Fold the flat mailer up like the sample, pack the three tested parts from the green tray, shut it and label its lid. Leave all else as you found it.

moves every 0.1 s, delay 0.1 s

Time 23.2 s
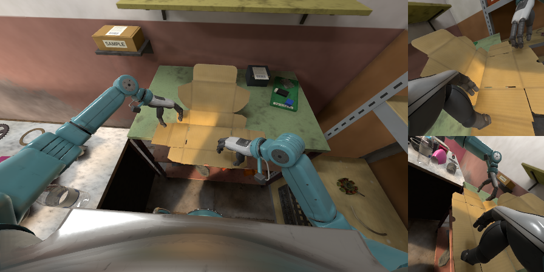C557 R516619303479598497430487571059t515510624i521584626m504584625e580604233 L461619347511597479410501456059t515490624i521416625m504416625e399577287 E504557

R492503485490506516500 L532504492510516504500
R492503484490506515500 L535505496508517503500
R492503484490506515500 L538507500506517502500
R492503484490506515500e490501474 L541508503505518501500
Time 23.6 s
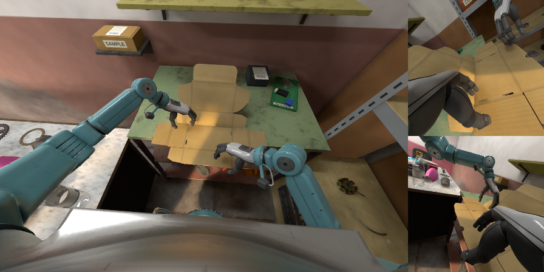C557 R512619296457589486440483579059t515510624i521584626m504584625e578604223 L475621345502600491402500479059t515490624i521416625m504416625e409578292 E504557

R492503485490507515500 L543508504505519500500
R491504484490507515500 L543508505505519500500
R491504484490506515500 L538508506504516500500
R492504484490506515500 L531507509503513500500
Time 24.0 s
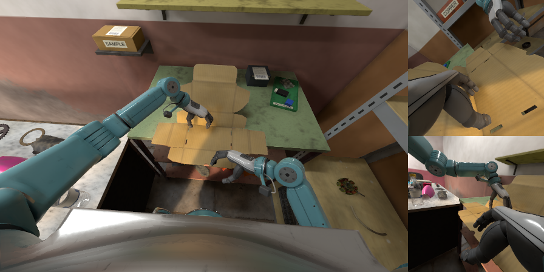C557 R507620289437575479452484586059t515510624i521584626m504584625e574604212 L493625347500600497400500507059t515490624i521416625m504416625e428575299 E504557

R491504484490506515500 L520506509503509500500
R491505484490506515500 L509503508
R491508487490506515500 L501502505501500500500
R491513491490506515500 L496501501500497500500
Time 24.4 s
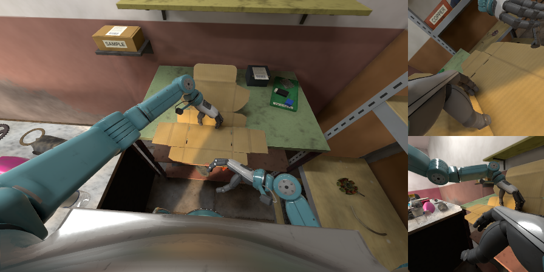C557 R503621283422558476462487592059t515510624i521584626m504584625e571603204 L500627350500600500402500518059t515490624i521416625m504416625e436572301 E504557

R491517494490506515500 L490500495500493500500
R491519495490506515500e495499494 L482500490500487500500
R491518495490506515500e498500497 L476499487500483500500
R491517496491506514500e498500499 L474499485500482500500e455513482
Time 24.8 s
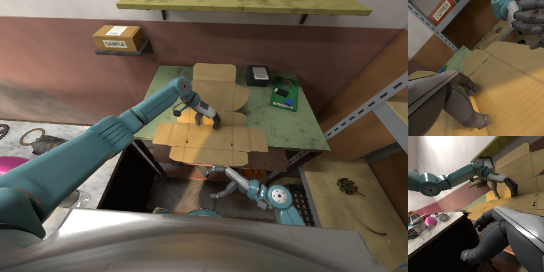C557 R499627280409535477473493596059t515510624i521584626m504584625e566602199 L496627349500600500400500507059t515490624i521416625m504416625e429576298 E504557

R493514497493505510500e497500500 L479502487500485499500
R496508498496502505500 L486507491499490499500
R499503499498501502500 L493510496499495500500
L497513499
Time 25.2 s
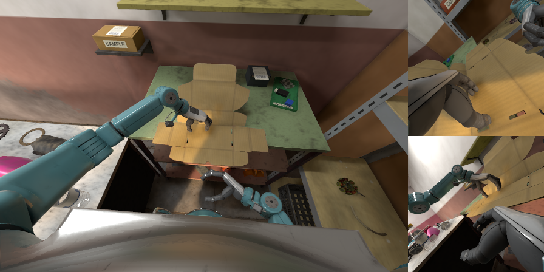C557 R496632279404518481480500598059t515510624i521584626m504584625e566602199 L488627344500600500401500486059t515490624i521416625m504416625e414580292 E504557

R500501500500500500500 L498516499
L498517499
Lt501500501
L497517499m499499501
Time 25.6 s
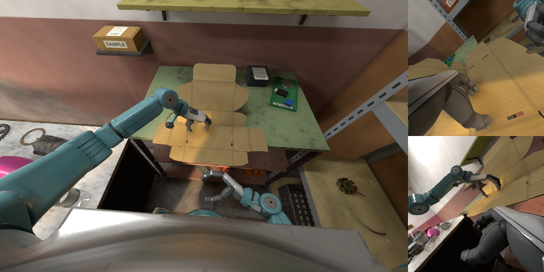C557 R496632279403517481480500598059t515510624i521584626m504584625e565602200 L488628344500600501401501484059t514491624i521417625m504417625e414581292 E504557

Lt502499501m499498501
Li500499501
Lt502499501i500498501
hold
R500500502 Lm500498501
Lm500498501
R500500503
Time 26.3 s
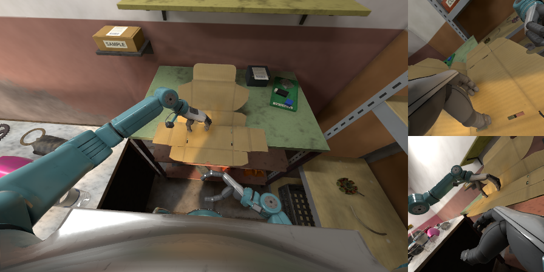C557 R496632279403518481480500598059t515510624i521584626m504584625e565602200 L487628344500600501401501484059t515491625i521417626m504417625e414580292 E504557

Li499497500
hold
Lm500497501
R500501501
R498503502500500502500 Lt502499500
R496508504499499504500e501504509
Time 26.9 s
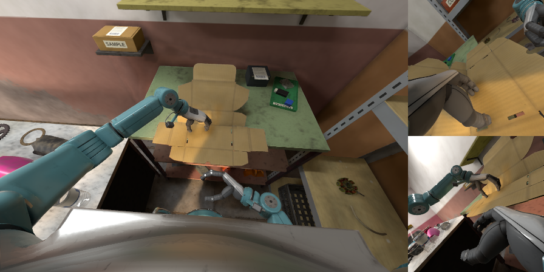C557 R496632279403517481480500598059t515510624i521584626m504584625e564603200 L487628344500600501401500484059t515491625i521416626m504417625e414580292 E504557

R493518510498498507500e501508523
R491526516497497510500e498511535
R494519525498498508500e501510541
R499507532499499503500e505506537 Lt502498500i500497499m500497500
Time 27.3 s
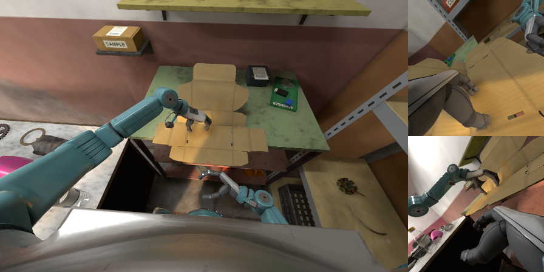C557 R493639284403505477477500597059t515510624i521584626m504584625e565606214 L487627344501600501401501484059t515491624i521416626m504416625e414580292 E504557

R503495528500497498500e511502528
R504487519501494494500e518499522
R504482510503491491500e526496517
R504481504504489488500e530494515 Lt502499501i499499500
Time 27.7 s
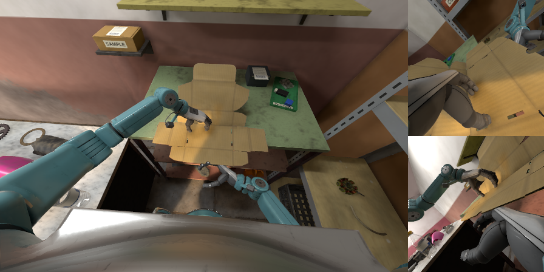C557 R494637293405509471471500596059t515510624i521584626m504584625e572606224 L487628345500600501401500484060t515490624i521415625m504416625e414580292 E504557

R506481502505491485500e532491513 Lm499498501
R505479502506494484500e532489511 Li500499501m499498502
R503477505507498485500 Li500500501
R500475511507501486500 Lt501499501
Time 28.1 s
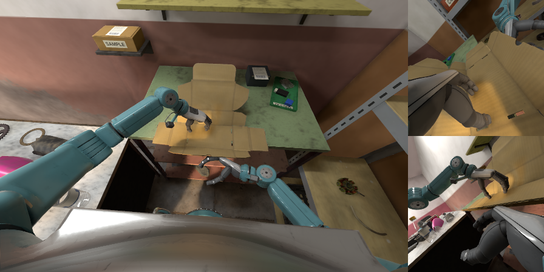C557 R496629293412531463461501592059t515510624i521584626m504584625e584602228 L487627345500600501401500484060t516490624i521415625m504416625e414580292 E504557

R496474518506503486500 L497518498
R493477523505504487500
R492480527504507487500 Li501500500m500497501
R492484530504509487500
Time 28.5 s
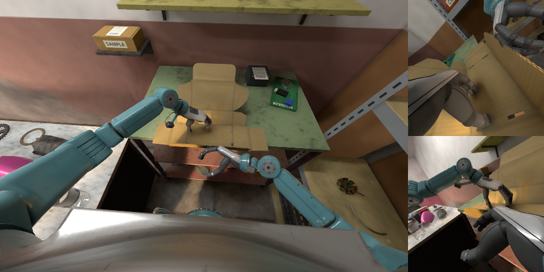C557 R495620299418548469465500594059t515510624i521584626m504584625e587601234 L487627345500600501401500484060t515490625i520415626m504416625e414580292 E504557

R494490533504512488500
R496496534503514488500 Li501501500
R499502532502514489500m500503500
R501506528501513490500
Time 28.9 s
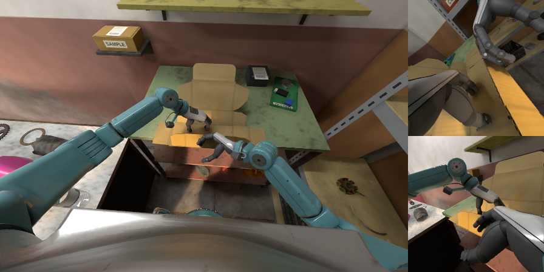C557 R492616312424563485481500598058t515510624i521584626m504582625e578603240 L487627345500600501401500484060t516490625i521415625m504416625e414580292 E504557

R501507519501509493500 Lt500499500i500501500
R501505511500505496500m499504501
hold
Rm499506501
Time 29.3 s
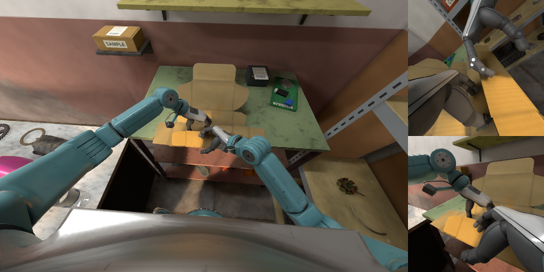C557 R493618320429570496494500600058t515510624i521584626m505581625e571605242 L488627345500600501401500484060t515490625i521415625m504416625e414580292 E504557

R502503503500500500500m499507500 Li500502500
Rm499508500
hold
Rm498509500
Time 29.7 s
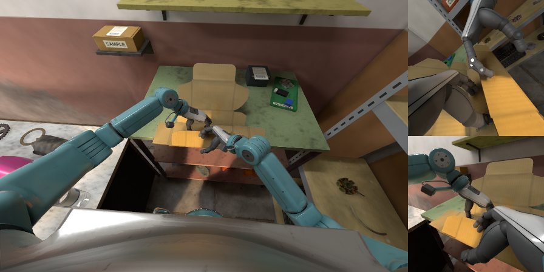C557 R493618320429571496494499600058t515510624i521584626m505581625e571605242 L488627345500600501401500484060t515490624i521416625m504416625e414580292 E504557

Rm498509500 Lm500496501
R503504503m498510500
R505506504
R507509504499499500500
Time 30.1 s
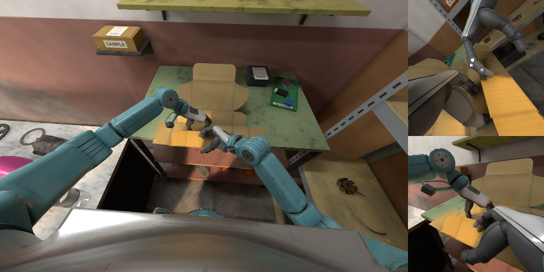C557 R493618320429571497494499600058t515510624i521584626m505582625e571605242 L488627345500600501401500484060t515490624i521416625m504416625e414580292 E504557

R507512503m497510500 Lt500499500
R505514502 Li500503500
R504514502
R504513502
